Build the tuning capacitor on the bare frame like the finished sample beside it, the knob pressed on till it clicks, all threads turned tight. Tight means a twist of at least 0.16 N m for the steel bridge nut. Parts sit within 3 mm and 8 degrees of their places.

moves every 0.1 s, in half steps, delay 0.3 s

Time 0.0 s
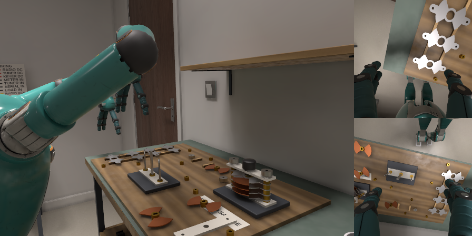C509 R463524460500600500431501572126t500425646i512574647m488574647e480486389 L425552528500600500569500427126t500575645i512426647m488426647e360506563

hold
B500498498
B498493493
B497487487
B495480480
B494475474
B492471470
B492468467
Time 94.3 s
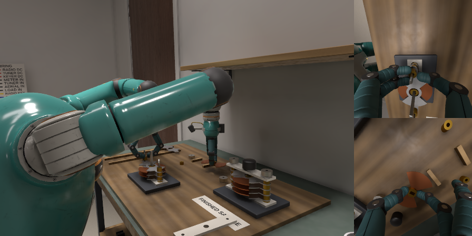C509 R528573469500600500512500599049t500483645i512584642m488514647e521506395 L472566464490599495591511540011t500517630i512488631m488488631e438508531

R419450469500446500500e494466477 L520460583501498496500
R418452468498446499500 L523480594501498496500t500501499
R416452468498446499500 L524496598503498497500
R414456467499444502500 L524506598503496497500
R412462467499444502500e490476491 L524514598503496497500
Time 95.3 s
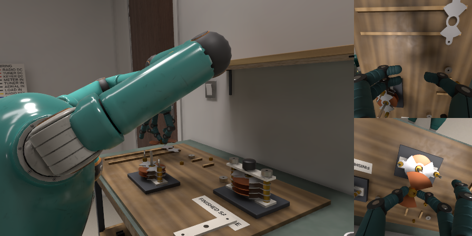C509 R484548452501600501423500563049t500483645i512584642m488514647e518489384 L482554507495600497590505544040t500529629i512472631m488472631e418507540

R494514498500496500500 L522540591504498495500
L521542587503496497500
L520542576503496497500
L517540559
L510532538
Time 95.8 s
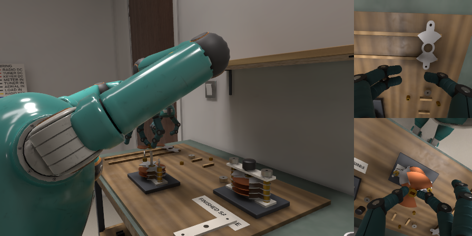C509 R476551449500600500413500550049t500483645i512584642m488514647e518489385 L489564532499600499589502546040t500529630i512472631m488472631e415512542

L507522521
L502512509502500499500
hold
hold
hold
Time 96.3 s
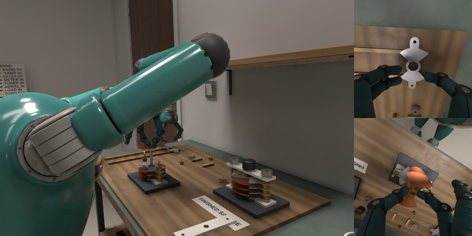C509 R476551449500600500413500550049t500483645i512584642m488514647e518489385 L492573544500600500588500548040t500529630i512472631m488472631e417517543

hold
hold
hold
hold
hold
L501500498
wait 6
R498506501506494502500 L501512498498500499500
R497512503509490505500 L501524498
R499516502 L501532498
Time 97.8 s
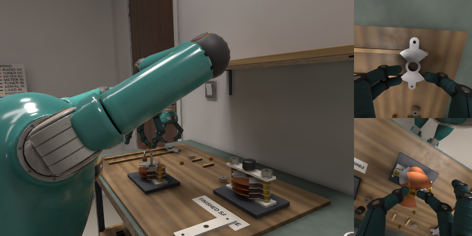C509 R476551449500600500413500550049t500483645i512584642m488514647e518489385 L492573544500600501588499547040t500529630i512472631m488472631e417517543

R500518500504498501500 L502530501e502506501
R500528500 L500526500e500502500
R500536500500500500500 L500520500
R500540500 L500514500
R501542498 L500510500
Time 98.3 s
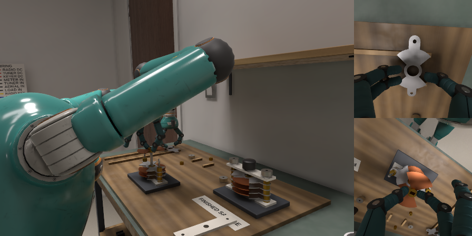C509 R476556449498600505411496546049t500483645i512584642m488514647e520492384 L492579544500600500588500548040t500529630i512472631m488472631e417519543

R501534498
R500524500
R500512500
hold
hold
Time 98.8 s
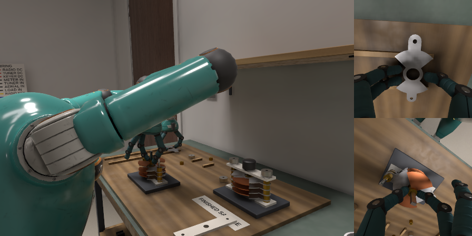C509 R476565449498600505411496546049t500483645i512584642m488514647e521497385 L492582544501600500588500547040t500529630i512472631m488472631e417520543

R498500499t500498501i500485505m500499500 Lt500494500i500504500m500504500
Ri500478505 Li500505500m500505500
R500490500 Li500505500m500505500
R500474500i500486501m500498499e493482496 Li500505500m500505500
R500450500i500489500e488468490 Li500505500m500505500
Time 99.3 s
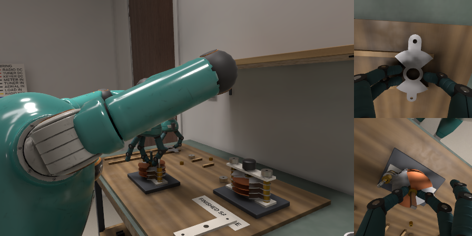C509 R476567449498600505411496546047t500482645i512578645m488514647e522498386 L492582544501600500588500547036t500526630i512473631m488473631e417520543

R504434499i500489500 Lt500503500i500501500m500501500
R523432494i500489500 Lt500500499i500501499m500501499
R545442488498498499500i500489500 L500500500i500501499
R572458481496496499500i500489500 L500490500t500496499i500504499m500503499
R594470477496494499500i500489500 L499478496t500497499
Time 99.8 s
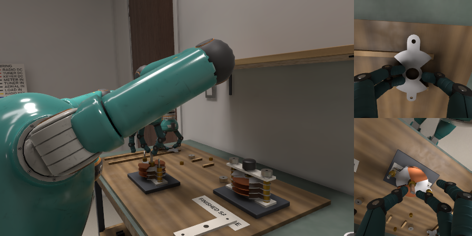C509 R477555449498600505411496546035t500481646i512554647m488513647e520493384 L492582544501600500588499547029t500525630i512478631m488478631e417520543

R603482475498494499500i500488500e513510446 L497470480t500497499m500504499
R605490474499496498500i500488500 L494466461t500495498i500504499
R608498472497496497500i500488500 L491462437m500504499
R605502474497496497500i500488500 L489460416t500494497i500505498m500505498
R596502477497496497500t500497500i500499500m500508500 L488460405500500500500
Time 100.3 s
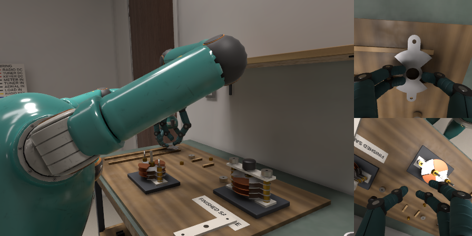C509 R499546444498600503409497542027t500481646i512538647m488513647e523493371 L492577541501600500588499547028t500524630i512479631m488479630e416518543

R581502479499496498500t500496500i500492500m500509500 L484460402
R558504485 L485462400500500500500
R536502491499498498500e500498494 L485464400e523476486
R518500497 L485466398500500500500e527472485
L485468398
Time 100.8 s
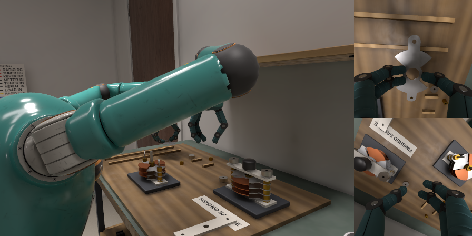C509 R525546437499600501408499539027t500478646i512527647m488519647e525498362 L488566517501600500588499548027t500524630i512480631m488480630e416513542

L486470396501500498500
L486472396
L486472396
L485476398
L486480396
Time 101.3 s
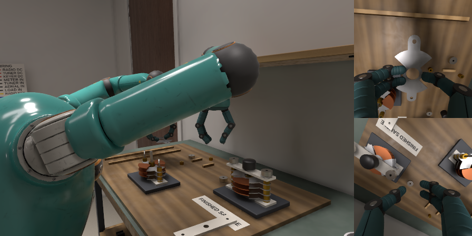C509 R528546436500600500408500538027t500477646i512522647m488522647e525498361 L484558489502600502588497548027t500524630i512480631m488480630e425507538

L486484396498500499500e558472448
L486496402e554476449
L488506418e549486452
L494516448
L496520476
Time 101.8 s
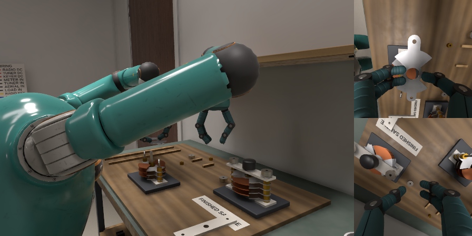C509 R528546436500600500408500538027t500477646i512522647m488522647e525498362 L480552461503600502588497548027t500524630i512480631m488480630e440501527

R500500500 L498512493
hold
hold
hold
hold
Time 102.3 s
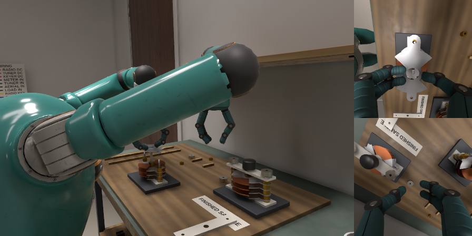C509 R528546436500600500408500538027t500477646i512522647m488522647e525498361 L478556451502600502588497548027t500524630i512480631m488480630e448500519

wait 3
L500502500501500498500
hold
L500500500
hold
hold
L502512499502502501500
L505524497
L503524497
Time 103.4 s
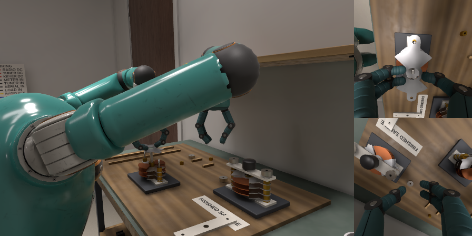C509 R528546436500600500408500538027t500477646i512522647m488522647e525498361 L478556451503600502588496548027t500524630i512480631m488480630e448500519

L500516500501500498500
L500512500
L500512500
L500520500
L500526500
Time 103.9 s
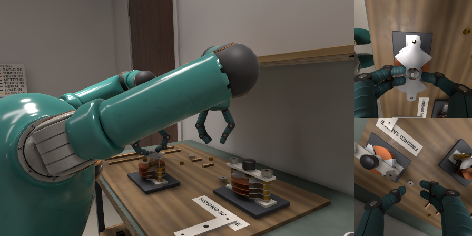C509 R528546436500600500408500538027t500477646i512522647m488522647e525498361 L479560451504600503588496547027t500524630i512480631m488480630e449502519

L500526500
L500520500
L500512500
hold
hold
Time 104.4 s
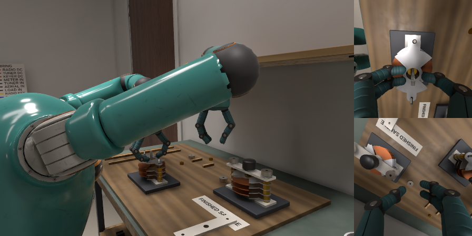C509 R528546436500600500408500538027t500477646i512522647m488522647e525498361 L479566451504600503588495547027t500524630i512480630m488480630e450505519

hold
R495504509t500499500i500501500m500501500 L500500500t500496498i500502499m500502499
R490510520 Lt500499500i500501500m500501500
R483518539500502500500 L500490500t500502500i500498500m500498500
R476526556 L499474502500504500500t500503500i500497500m500497500
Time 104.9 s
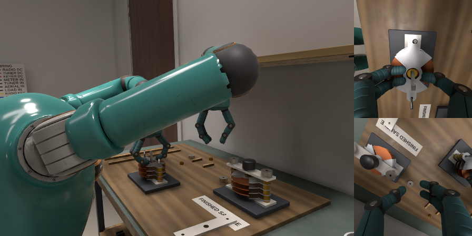C509 R528546436500600500408500538027t500477646i512522647m488522647e525498361 L479567451504600503588495547027t500524630i512480630m488480630e451506519

R469534572500502500500 L497448510500516500500t500505500i500495500m500495500
R464538581500504500500e492510579 L493430517500532500500t500503500
R461540587e487512584 L487428532499548502500t500501500i500497500m500497500
R463538587502502501500e483516582 L481438546501560502500
R463542585500504500500e478522585 L475452557501570502500m500499500
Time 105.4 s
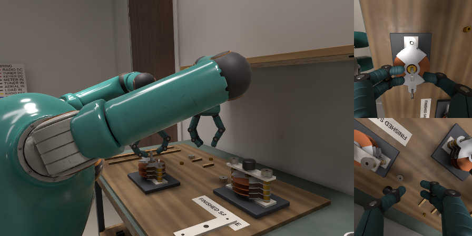C509 R522553451500600500408500540029t500476646i512523647m488523647e525500373 L479559452504600503592495539034t500528630i512476631m488476630e449503520

R463538587500504500500e470518585 L473464565502576501500
R461540587 L470478570502578501500e439518547
R461538585502502501500 L469486572501580502500e435518544
R466536576502504501500 L468496574501580502500e430522542
R474532563 L468504574501580502500e429526538
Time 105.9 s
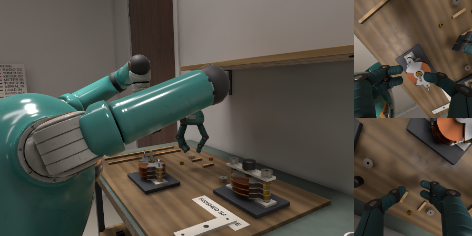C509 R511564474500600499409500542029t500476646i512523647m488523647e520505397 L473545466504600500598496479037t500528630i512474631m488474631e437501529

R481520545 L469506572501578502500
R488512526 L467510572503578503500
R495506511 L470514570504580501500
L470518568502578501500
R500500500 L470522568503578503500
